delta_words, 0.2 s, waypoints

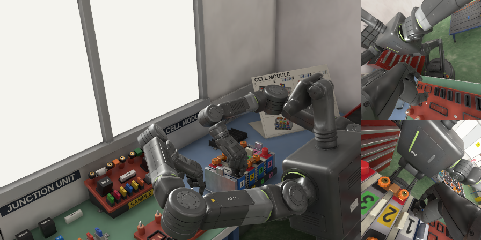R 144 758 1187, 0 100 0, 70 0 -72, 10, tips 20 30 124, 15 66 125, 7 45 62, -10 43 55, -22 42 51. L -23 721 1009, 0 100 0, -100 0 10, 20, tips 15 -22 124, 15 -71 126, 7 -43 74, -10 -40 66, -22 -39 59. Base. Camera 1724, -3 41 91, 100 8 0

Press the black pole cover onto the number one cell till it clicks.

R up 14 tipaway 0 open 6t498495500i500504500m500499505r500498504l500499503 L right 0 open 1t500500500i500500500m500500499r500500500l501500499 B500500500
